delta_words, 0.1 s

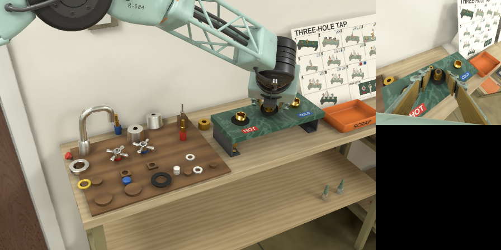R 255 607 981, 17 73 66, 97 0 -25, 53. Camera 720, 0 57 82, 100 -1 0

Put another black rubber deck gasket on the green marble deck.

R down 1 away 4 tipnear 3 tipleft 1 close 7
